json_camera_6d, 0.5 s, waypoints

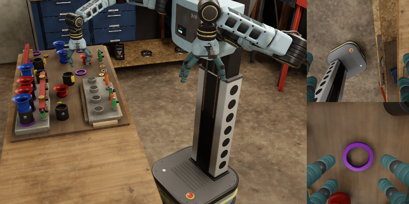R -377 -203 1743, -1 84 54, -97 13 -21, 57, tips 19 -37 131, 19 37 131, -19 37 131, -19 -36 131. L 162 -87 1120, -1 84 54, -100 4 -8, 112, tips 19 66 131, 19 -66 131, -19 -66 131, -19 66 131. Base. Camera 1702, 1 -84 -54
{"right": {"position": [-0.377, -0.203, 1.743], "rotation": [0.249, 0.528, -0.812, -0.968, 0.131, -0.213], "gripper": 0.057, "thumb": [0.019, -0.037, 0.131], "index": [0.019, 0.037, 0.131], "middle": [-0.019, 0.037, 0.131], "ring": [-0.019, -0.036, 0.131]}, "left": {"position": [0.162, -0.087, 1.120], "rotation": [0.086, 0.540, -0.837, -0.996, 0.040, -0.077], "gripper": 0.112, "thumb": [0.019, 0.066, 0.131], "index": [0.019, -0.066, 0.131], "middle": [-0.019, -0.066, 0.131], "ring": [-0.019, 0.066, 0.131]}, "base": [0.000, 0.000, 0.000]}

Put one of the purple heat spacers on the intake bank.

{"right": {"position": [-0.377, -0.164, 1.766], "rotation": [0.244, 0.527, -0.814, -0.970, 0.130, -0.207], "gripper": 0.057, "thumb": [0.019, -0.037, 0.131], "index": [0.019, 0.037, 0.131], "middle": [-0.019, 0.036, 0.131], "ring": [-0.019, -0.036, 0.131]}, "left": {"position": [0.162, -0.087, 1.120], "rotation": [0.086, 0.541, -0.837, -0.996, 0.040, -0.076], "gripper": 0.112, "thumb": [0.019, 0.066, 0.131], "index": [0.019, -0.066, 0.131], "middle": [-0.019, -0.066, 0.131], "ring": [-0.019, 0.066, 0.131]}, "base": [0.000, 0.000, 0.000]}
